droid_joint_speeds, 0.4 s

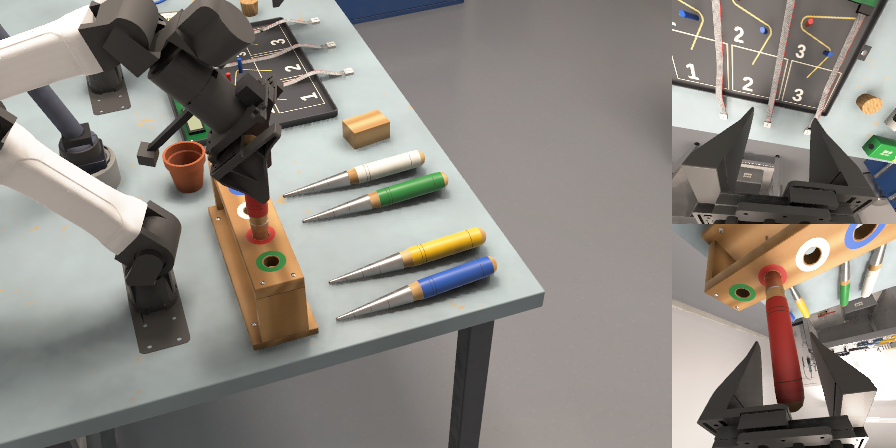R joints -18 -45 118 67 89 -1, 225 -351 1006, 62 -18 -77, 29 96 1, 65. L joints 0 25 72 82 89 1, 398 297 929, 0 -1 -100, -2 100 -1, 75. Camera 85 -1166 1650, 21 72 -66, 95 -31 -4

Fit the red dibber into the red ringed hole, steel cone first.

[-0.03, 0.02, -0.09, 0.04, -0.03, -0.01, 0.13, 0.00, 0.00, 0.00, 0.00, 0.00, 0.00, 0.00]
